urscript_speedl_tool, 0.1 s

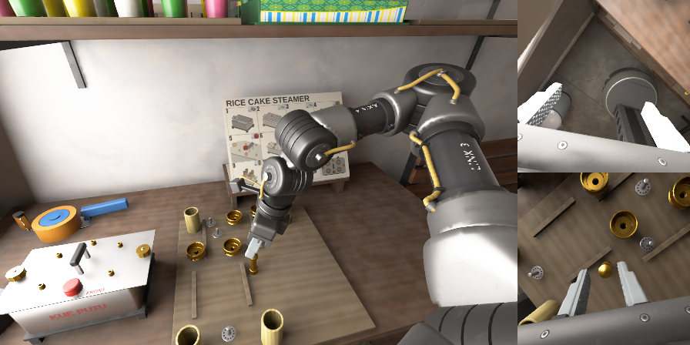R -13 434 384, -31 95 6, 21 0 98, 38. L -502 260 -57, 0 100 0, 76 0 65, 110. Base. Head -34 32. Camera 541, 0 53 85, 100 0 0

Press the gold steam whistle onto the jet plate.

speedl(in_tool([0.000, 0.000, 0.000, 0.00, 0.00, 0.00]), a=5) # right
rq_move(167) # right
speedl(in_tool([0.000, 0.000, 0.000, 0.00, 0.00, 0.00]), a=5) # left
rq_move(0) # left
set_base([0.000, 0.000, 0.00])
set_head([0.00, 0.00])
